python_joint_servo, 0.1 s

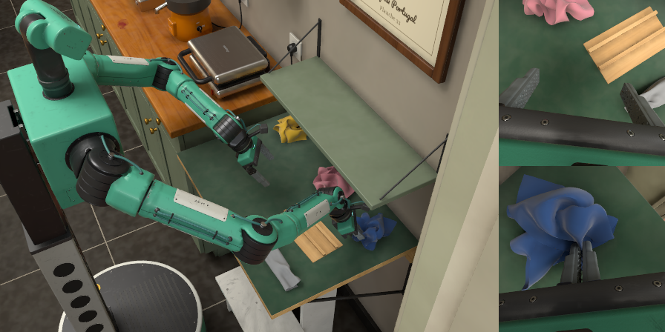R joints 59 37 -84 60 42 -52 73, 765 -401 18, 45 -25 -86, -50 -87 0, 3. L joints 59 13 -84 97 34 -68 52, 584 -112 151, 47 -33 -82, -57 -82 1, 110. Torso joints 761. Base. Camera 25 -1251 1504, 28 63 -72, 89 -45 -5
right.servo_j([1.028, 0.645, -1.468, 1.055, 0.729, -0.912, 1.266])
right.gripper.move(0.003)
left.servo_j([1.038, 0.229, -1.470, 1.686, 0.586, -1.187, 0.902])
left.gripper.move(0.110)
torso.move(0.761)
base.move(0.000, 0.000, 0.000)

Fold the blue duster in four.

right.servo_j([1.026, 0.643, -1.467, 1.047, 0.741, -0.910, 1.256])
right.gripper.move(0.001)
left.servo_j([1.038, 0.229, -1.470, 1.685, 0.587, -1.187, 0.902])
